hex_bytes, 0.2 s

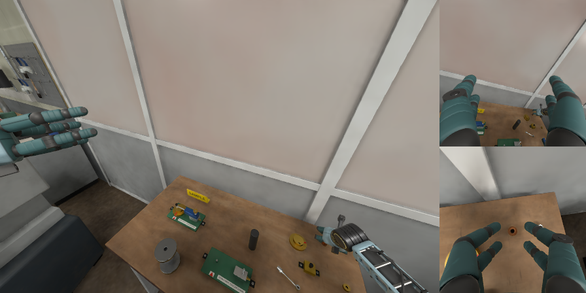R 480 681 352, 28 87 41, 83 0 -56, 36, tips 19 -26 131, 19 26 131, -19 26 131, -19 -26 131. L -279 116 269, 62 7 78, 73 -40 -55, 112, tips 19 66 131, 19 -66 131, -19 -66 131, -19 66 131. Base. Camera 736, 0 50 86, 100 0 0

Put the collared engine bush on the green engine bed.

8247F8868800800800BB48008397FA8007BA7FC8007C17FC8008457FD800800800800800800000800800800800800800800800800800800800800800800
